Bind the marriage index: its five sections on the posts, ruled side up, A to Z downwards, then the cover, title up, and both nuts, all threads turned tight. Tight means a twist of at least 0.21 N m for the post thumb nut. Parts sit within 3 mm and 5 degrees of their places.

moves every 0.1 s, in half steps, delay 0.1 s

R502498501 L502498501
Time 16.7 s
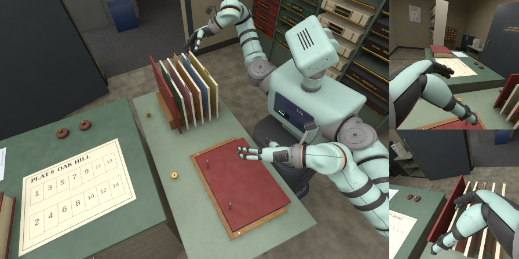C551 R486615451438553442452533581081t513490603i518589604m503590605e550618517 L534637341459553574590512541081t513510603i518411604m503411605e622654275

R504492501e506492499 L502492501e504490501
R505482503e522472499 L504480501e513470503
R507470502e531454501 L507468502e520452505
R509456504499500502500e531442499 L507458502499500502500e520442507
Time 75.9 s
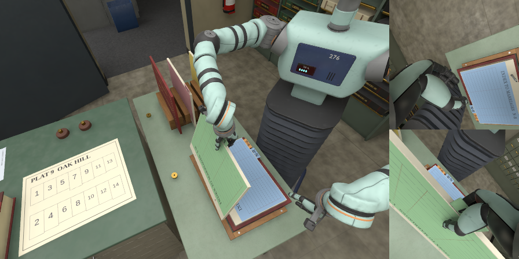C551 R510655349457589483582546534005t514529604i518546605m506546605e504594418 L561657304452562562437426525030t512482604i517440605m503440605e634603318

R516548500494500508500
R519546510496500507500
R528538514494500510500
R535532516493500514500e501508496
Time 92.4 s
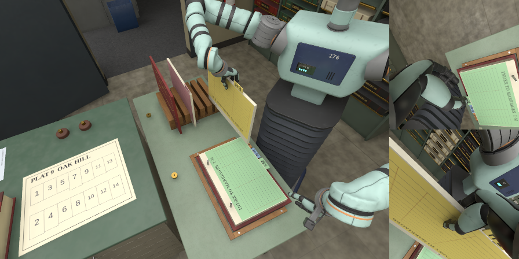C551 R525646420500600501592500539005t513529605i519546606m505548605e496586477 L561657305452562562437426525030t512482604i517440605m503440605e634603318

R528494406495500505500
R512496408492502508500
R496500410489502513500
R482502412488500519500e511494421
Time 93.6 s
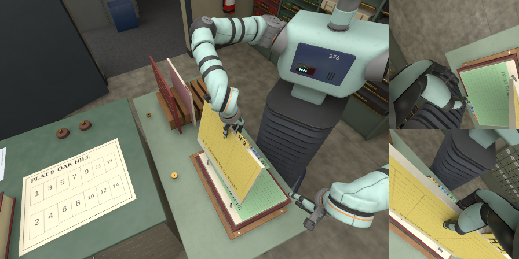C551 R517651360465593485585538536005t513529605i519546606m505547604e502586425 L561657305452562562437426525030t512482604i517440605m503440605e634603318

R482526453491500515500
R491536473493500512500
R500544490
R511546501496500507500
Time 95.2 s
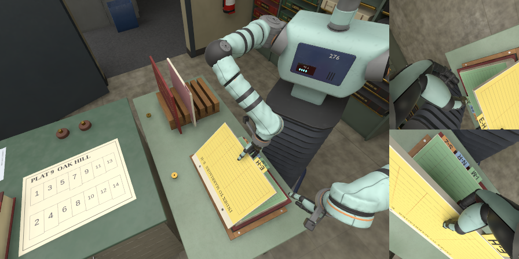C551 R532683355424557467552582521005t513529605i518546606m503547605e514596406 L561657304452562562437426525030t512482604i517440605m503440605e634603318

R539532517486500534500
R535528516487500530500
R531522515490500525500
R522514513492500518500
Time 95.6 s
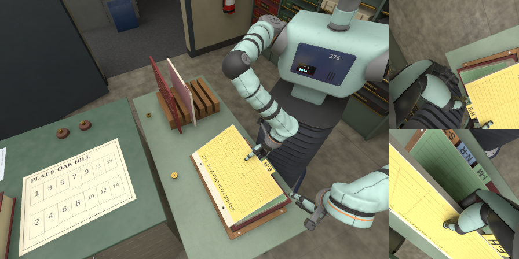C551 R539690358413533462531594512005t513529605i518546606m503547605e528601395 L561657304452562562437426525030t512482604i517440605m503440605e634603318

R513508509495500514500
hold
R501498504
hold
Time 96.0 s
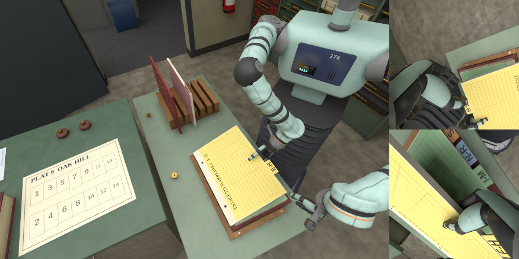C551 R542693359411522461521597508005t513529605i518546606m503547605e535604391 L561657304452562562437426525030t512482604i517440605m503440605e634603318

R501496504
hold
R503494505
R506494507
R510494508500502502500
R513492509e511496495
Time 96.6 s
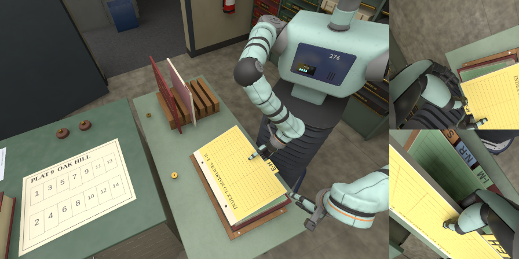C551 R542693360411523461521597508005t513529605i518546606m503547605e535604391 L561657304452562562437426525030t512482604i517440605m503440605e634603318

R515490511e513494495
R517488510e513498495
R516490508e511500495
R515492509e506498499
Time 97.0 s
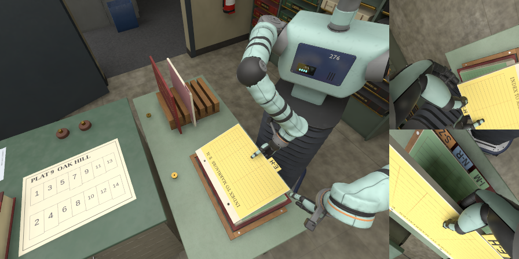C551 R545692361410522462521597509005t514529605i518546606m503547605e537603390 L561657304452562562437426525030t512482604i517440605m503440605e634603318

R512490507e506498499 Le494508501
R508492506e504498499
Re500502500
hold
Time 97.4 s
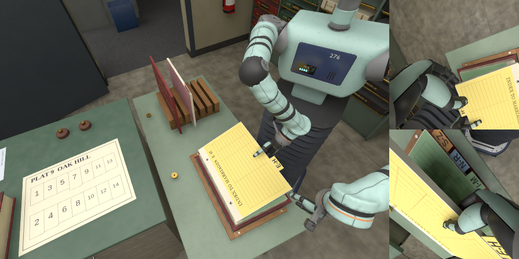C551 R547691362410523462521597509005t513529605i518547606m503547605e539603389 L561657304452562562437426525030t512482604i517440605m503440605e634604318

hold
hold
R505494505
hold
Rt505534481i497474486
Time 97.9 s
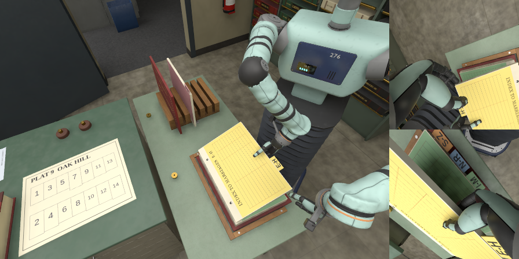C551 R547691362410523462521597509005t513529605i518547606m503547605e539603389 L561657304452562562437426525030t512482604i517440605m503440605e634603318

R506500507499500502500
R508506506497500505500
R510514508496500509500
R512524507495498512500
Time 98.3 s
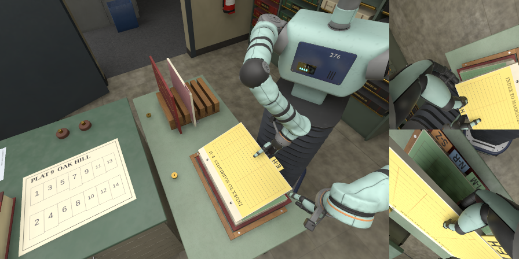C551 R548693363410520462519598508005t513529605i518547606m503547605e540604389 L561657304452562562437426525030t512482604i517440605m503440605e634603318

R512532507495498512500
R512536507496500509500
R510536506
R507536504501500498500t503526488i498480491m501492496
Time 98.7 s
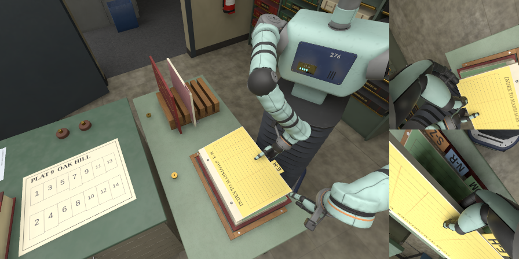C551 R550701363409513461512599505005t513530605i518547606m503547605e546612387 L561657304452562562437426525030t512482604i517440605m503440605e634604318

R510526506503500489500t501509498i499493498m500497499
R512516507506500484500t500499500i500500499m500500499
R515510509507500480500t500498500i500500499m499500499
R519504512508500475500t500497500i500500499m500500499
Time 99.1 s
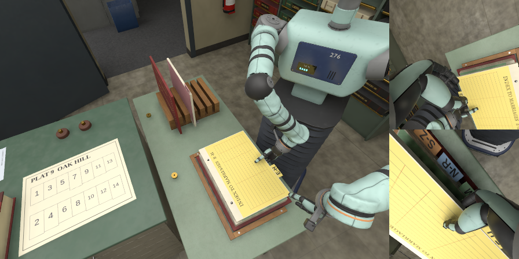C551 R551707364410522462521597509008t513529605i518549607m503550606e545617388 L561657304452562562437426525030t512482604i517440605m503440605e634604318

R521500511510502475500t500497500i500501499m500501499
R519498510511502477500t500495500i499505499m500504499
R516500508509500477500t500494499i499509498m500507498
R515502509509500477500t500495500m501506498
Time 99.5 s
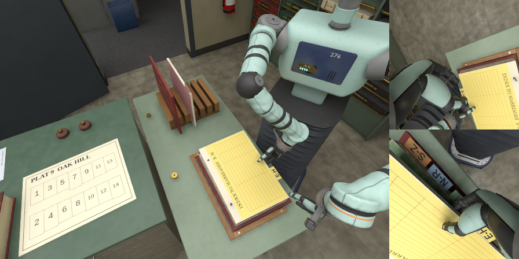C551 R556709366416541465538591516018t513525605i518554606m503556606e537618390 L561657304452562562437426525030t512482604i517440605m503440605e634604318

R517500510507500480500t500497500m501503498
R519498510508500482500t500499500i500501499
R519496510506500484500i500498500m500499500
R519492510505500486500i500497501m500497501
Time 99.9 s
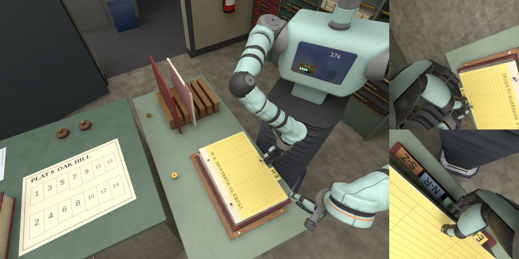C551 R560710367423556468551583521026t513522604i517560604m504560604e531619393 L561657304452562562437426525030t512482604i517440605m503440605e634604318

R517482510505500486500
R515472509506500484500
R510464506507500486500
R505460505505500488500m500499500
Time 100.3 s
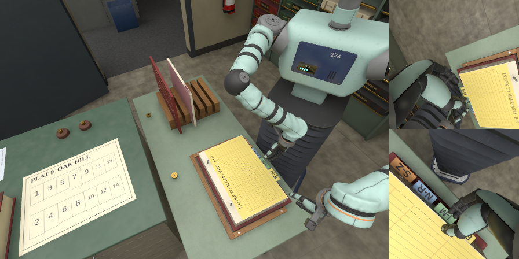C551 R564706369430565471560576525023t513522604i517557605m504557605e527618395 L561657304452562562437426525030t512482604i517440605m503440605e634604318

R503466503504500491500
R503478503502500493500
R501488504
hold
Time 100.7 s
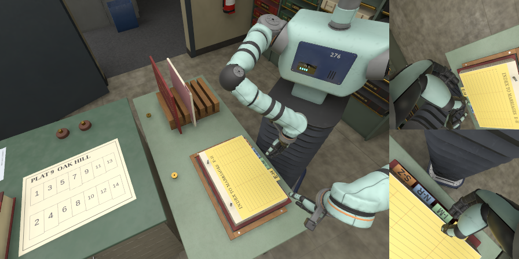C551 R565700370434570473565571527023t513522604i517557605m504557605e524614397 L561657305452562562437426525030t512482604i517440605m503440605e634604318

hold
hold
R492492508500500498500
R479484515501500498500
R465472525503500495500e462472528
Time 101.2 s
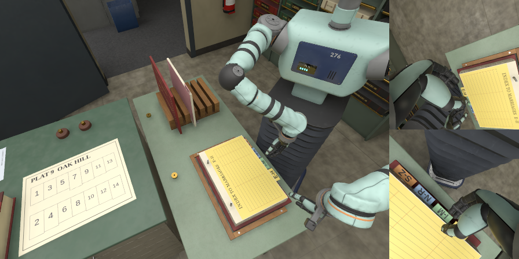C551 R564699370435571473565571527023t513522604i517557605m504557605e522613398 L561657304452562562437426525030t512482604i517440605m503440605e634604318

R451462535502500493500e445462545
R436454543504500491500e437458561
R427448547504500491500
R426446549504500491500
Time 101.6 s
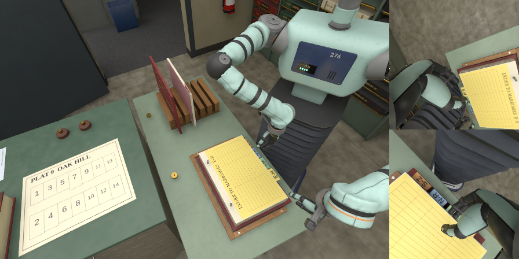C551 R554692377439575474569566529023t513522604i517557605m504557605e511606408 L561657304452562562437426525030t512482604i517440605m503440605e634604318

R426444551506500490500
R426444551506500490500
R426446549506502490500
R426446549506502492500
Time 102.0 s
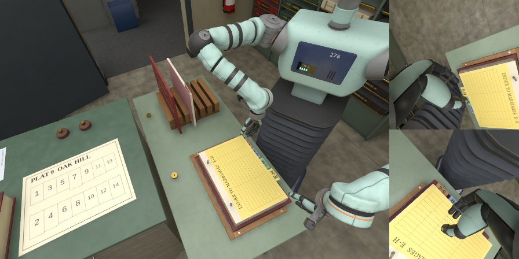C551 R537680388445580476574560531023t513522604i517557605m504557605e498595430 L561657305452562562437426525030t512482604i517440605m503440605e634604318

R426444549506500492500
R426444549506500490500e494462602
R426446549506500490500
R426444549506500490500
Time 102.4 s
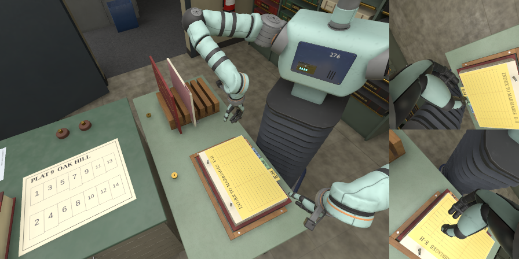C551 R521669398452585479578553533023t513522604i517557605m504557605e493587454 L561657305452562562437426525030t512482604i517440605m503440605e634604318

R425444547506500490500
R426446549506500492500
R426446549506502492500
R431448552506502490500
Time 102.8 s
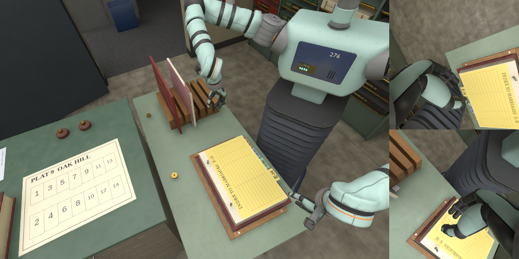C551 R504657409459589481582545535023t513522604i517557605m504557605e496583474 L561656305452562562437426525030t512482604i517440605m503440605e634604318

R433454556506500490500
R438464565506500492500
R446472575508500492500
R453482586508500490500
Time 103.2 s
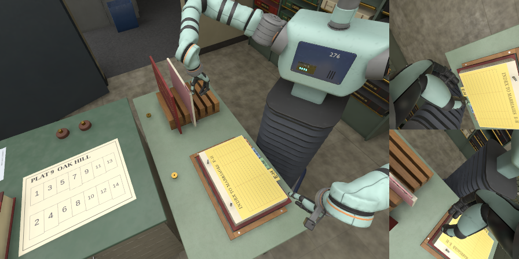C551 R489648422466593484586537536023t513522604i517557605m504557605e500583487 L561657305452562562437426525030t512482604i517440605m503440605e634604318

R459492591506500490500
R461494594506500490500
R461494594506502490500
R461496594506502492500
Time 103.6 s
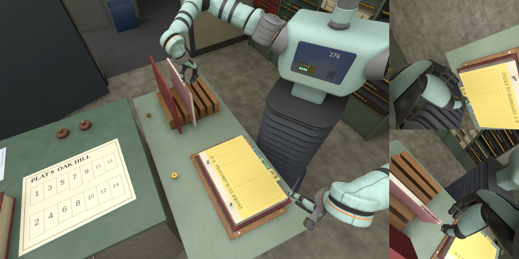C551 R479646442474596487588529538023t513522604i517557605m504557605e504586498 L561656305452562562437426525030t512482604i517440605m503440605e634604318

R461496594508500492500
R463496592506500492500
R465496585504500493500
R471494573505500495500
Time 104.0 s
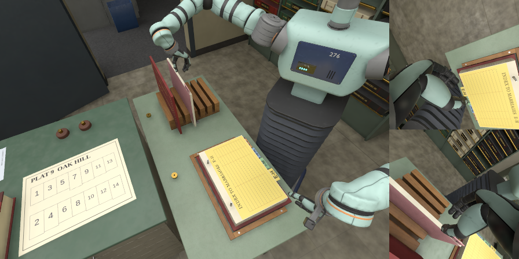C551 R470646462481598491590521538023t513522604i517557605m504557605e509588505 L561656305452562562437426525030t512482604i517440605m503440605e634604318

R478494559
R487496540504500499500
R493496522
R499496511
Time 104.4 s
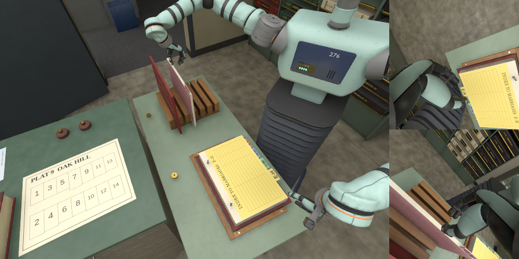C551 R464646475484598492591517538023t513522604i517557605m504557605e510588507 L561656305452562562437426525030t512482604i517440605m503440605e634604318

hold
hold
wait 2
R504496499
R505496497
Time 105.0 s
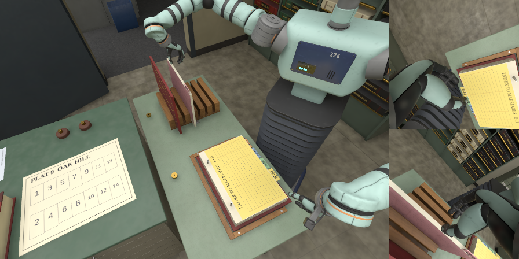C551 R464646477484599493591517538023t513522604i517557605m504557605e510588507 L561657305452562562437426525030t512482604i517440605m503440605e634604318

hold
hold
hold
R502506500501500498500
R502516500503500495500
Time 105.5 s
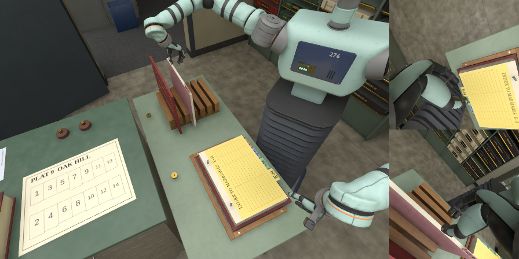C551 R464646476484599493591517538023t513522604i517557605m504557605e510588507 L561657305452562562437426525030t512482604i517440605m503440605e634604318

R502532500504500491500
R502546500505500486500
R500556500505500486500
R500562500505500488500
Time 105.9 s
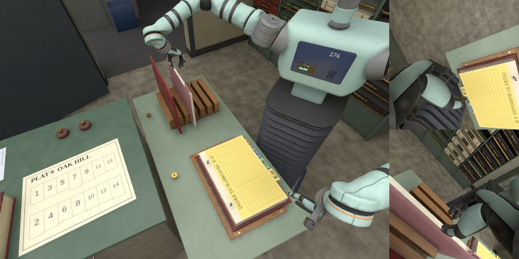C551 R464653476492600496592509539023t513522604i517557605m504557605e506589502 L561656305452562562437426525030t512482604i517440605m503440605e634604318

R502562500504500491500
R504556501502500493500
R506546500
R506534500
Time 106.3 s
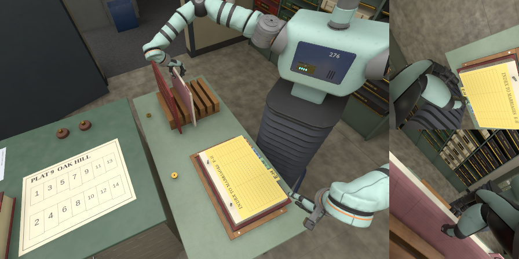C551 R464668476500600500592500539023t513522604i517557605m504557605e500592494 L560657305452562562437426525030t512482604i517440605m503440605e634604318

R504520501
R504510501
R504502501
hold
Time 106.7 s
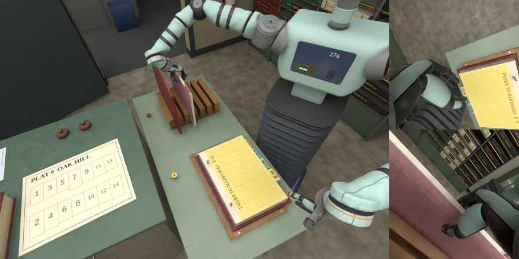C551 R464674476500600500592500539023t513522604i517557605m504557605e499593493 L561656305452562562437426525030t512482604i517440605m503440605e634604318

hold
Rt500504500i500494500m500495500
hold
Rt500504500i500494500m500495500
Rt500504500i500494500m500495500
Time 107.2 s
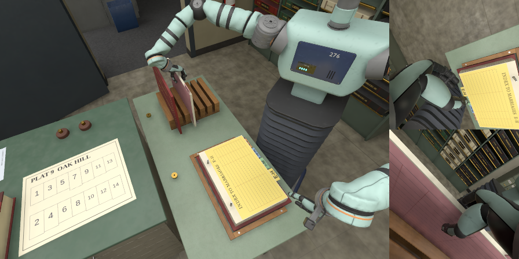C551 R464674476500600500592500539017t513524604i517553606m504553605e499593493 L561657305452562562437426525030t512482604i517440605m503440605e634604318

Rt500504500i500494500m500495500
Rt500504500i500493499m500495500
Rt500499500i500496500m500495500
Rt500506498i500494498m500498499
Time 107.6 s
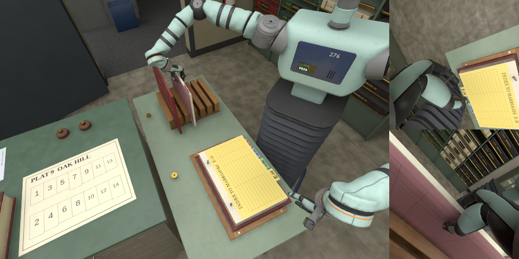C551 R464674476500600500592500539009t513527605i517548606m504548605e499593493 L561657305452562562437426525030t512482604i517440605m503440605e634604318

Rt502519493i499487495m500496497
Rt503531486i499481490m500493495
R502494500t504533484i499479489m500491495
R504488499t504532484i499478488m500490495
R504476499
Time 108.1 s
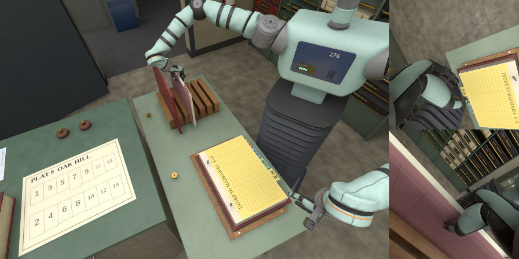C551 R464674476500600500592500539005t513528604i517546606m503547605e499593493 L561657305452562562437426525030t512482604i517440605m503440605e634604318

R506460499
R507444496
R509424494
R509416487
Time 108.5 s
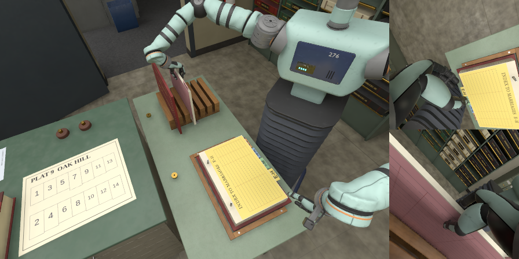C551 R464668476500600500592500539005t513528604i517546606m502546605e501591495 L560656305452562562437426525030t512482604i517440605m503440605e634604318

R513420478
R519432460
R527446442
R533462432
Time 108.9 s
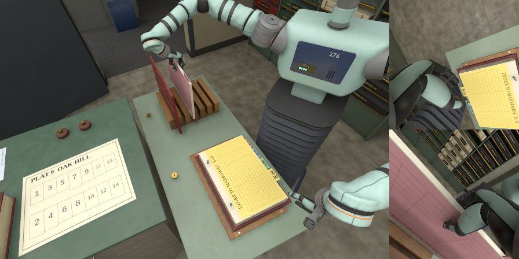C551 R467652471499600499592501539005t513528604i517546606m502546605e504589498 L561656305452562562437426525030t512482604i517440605m503440605e634604318

R532474430
R529482441
R523488459
R515492478
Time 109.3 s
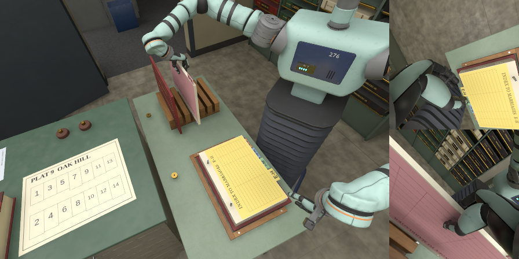C551 R472647456500600500592500539005t513528604i517546606m502546605e502588495 L560657305452562562437426525030t512482604i517440605m503440605e634604318

hold
hold
R504492501
hold
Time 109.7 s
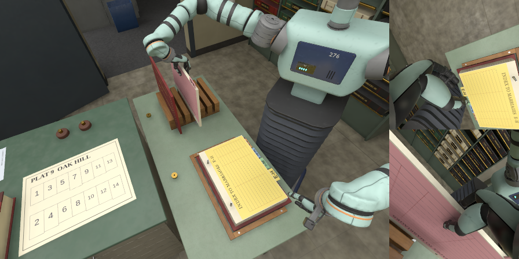C551 R474646453500600500592500539005t513528604i517546606m502546605e501588494 L560656305452562562437426525030t512482604i517440605m503440605e634604318

hold
hold
R506492499
hold
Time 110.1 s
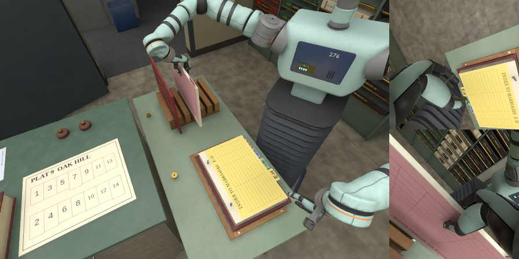C551 R474646453500600500592500539005t513528604i517546606m502546605e501588494 L560657305452562562437426525030t512482604i517440605m503440605e634604318

hold
hold
R510492489
R516492473e493492481
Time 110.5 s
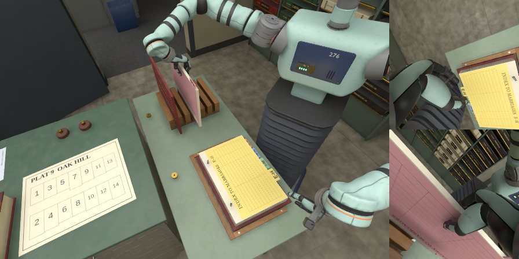C551 R474646453500600500592500539005t513528604i517546606m502546605e501588494 L560657305452562562437426525030t512482604i517440605m503440605e634604318

R523492453
R533490432
R539492418
R543492407
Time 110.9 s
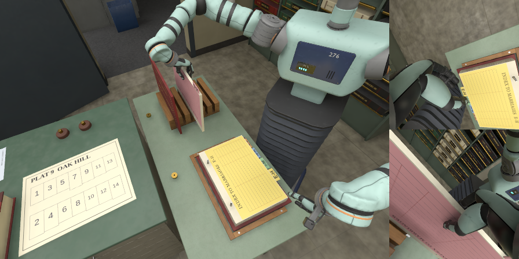C551 R478646443500600500592500539005t513528604i517546606m502546605e499586488 L560656305452562562437426525030t512482604i517440605m503440605e634604318

R546492402
R546492402
R546490402
R546490402
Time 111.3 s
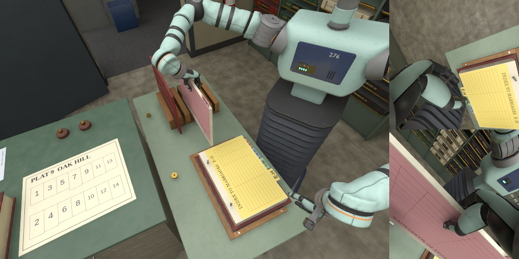C551 R487646422500600501592500539005t513528604i517546606m502546605e495587474 L560657305452562562437426525030t512482604i517440605m503440605e634604318

R546492402
R546492402498500500500
R544494403497500505500
R542496403494500510500e508504418
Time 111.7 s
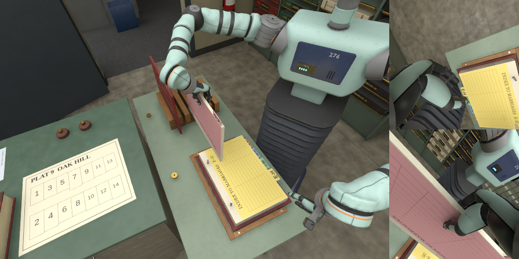C551 R497646400500600501592500539005t513528604i517546606m502546605e493589457 L560657305452562562437426525030t512482604i517440605m503440605e634604318

R539498406490502517500e512502423
R535502407487502524500t503532483m502490495e515504428
R533506409486500528500e521500427
R531508408485500531500
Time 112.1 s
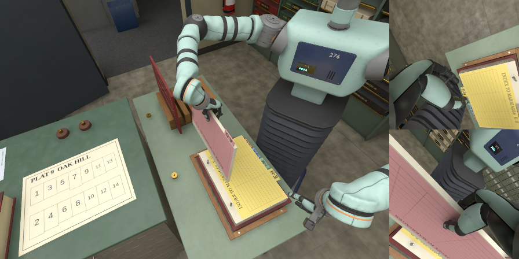C551 R504648378488599496591513538005t513528604i517546606m502546605e495590440 L561657305452562562437426525030t512482604i517440605m503440605e634603318

R529508408483500533500
R528510413485500532500
R525516426486502528500
R520524441487500524500
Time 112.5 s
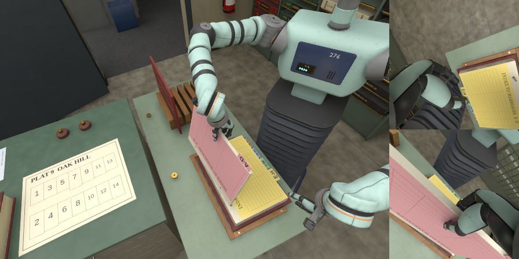C551 R509651357465593487585537536005t512528604i518545605m504547605e502590423 L561657305452562562437426525030t512482604i517440605m503440605e634604318

R516536463490500517500
R512546483494500510500
R514548497496500507500
R518546508496500507500
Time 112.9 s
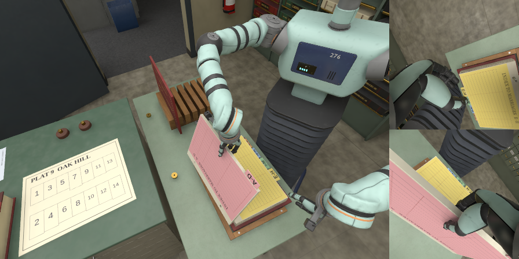C551 R512660347454587482580549533005t512528604i518545605m504547605e506595415 L561657304452562562437426525030t512482604i517440605m503440605e634604318

R529538516494500510500
R537532518493500512500
R542528519493500514500
R544526520494500518500
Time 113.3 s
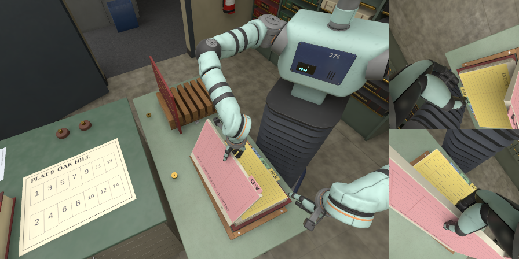C551 R517671349449583479577555531006t512528604i518545606m504547605e505599416 L561657304452562562437426525030t512482604i517440605m503440605e634603318

R544524520491500523500
R544526518490500525500t505532483m500491496
R544528518488498528500
R542530519487498532500
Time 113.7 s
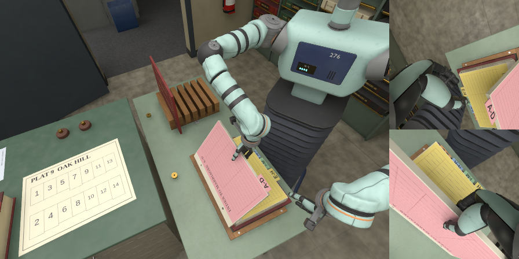C551 R526678353436572474567569527005t513528604i517546606m504546605e507600413 L561657304452562562437426525030t512482604i517440605m503440605e634604318

R542532519487500532500
R539532517486500534500
R539532517486500536500
R540530519486500534500
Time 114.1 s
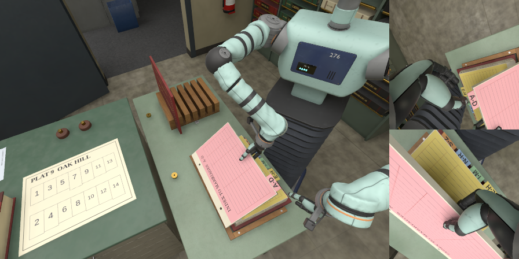C551 R534685356421551467548586519005t513529604i518546606m503547605e514602404 L561657304452562562437426525030t512482604i517440605m503440605e634604318

R537526518487500530500
R531522515490500527500
R521516511493500520500
R514508507495500512500
